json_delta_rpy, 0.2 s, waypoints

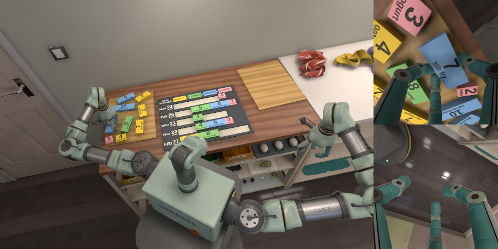R 428 -355 166, 0 0 -100, 56 -83 0, 48, tips 0 -54 147, 18 11 147, -19 10 147. L 232 634 42, 0 0 -100, -47 88 0, 32, tips 0 48 146, 9 -7 146, -11 -7 147. Base. Camera -220 -212 1041, 50 36 -79, 48 -87 -10

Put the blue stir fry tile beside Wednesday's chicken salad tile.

{"right": {"position": {"x": -0.2, "y": -0.3, "z": 0.0}, "rotation": {"roll": 0.1, "pitch": 0.0, "yaw": 0.0}, "thumb": {"thumb_x": 0.0, "thumb_y": -0.2, "thumb_z": 0.0}, "index": {"index_x": 0.2, "index_y": 0.0, "index_z": 0.0}, "middle": {"middle_x": 0.4, "middle_y": -0.1, "middle_z": -0.1}}, "left": {"position": {"x": 7.3, "y": -12.1, "z": 18.4}, "rotation": {"roll": -0.1, "pitch": 0.1, "yaw": -2.0}, "grip": 0.12, "thumb": {"thumb_x": 0.0, "thumb_y": -13.2, "thumb_z": -2.3}, "index": {"index_x": -3.6, "index_y": 7.3, "index_z": -3.4}, "middle": {"middle_x": 3.0, "middle_y": 7.3, "middle_z": -3.0}}, "base": {"forward": 0.0, "left": 0.1, "turn_left": 0.0}}
